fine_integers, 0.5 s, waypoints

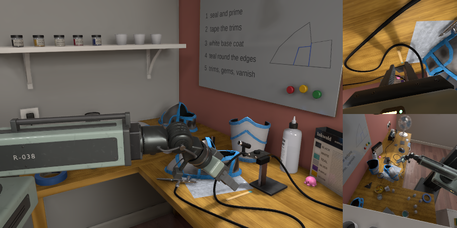R 162 -694 64, 26 -65 -71, 93 37 0, 32. Camera -580 -437 496, 96 -10 -26, -11 -99 -1
16177,-69380,6394,13721,20113,-5612,3248

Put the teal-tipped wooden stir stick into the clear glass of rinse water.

16167,-69377,2824,13630,19981,-5704,3248
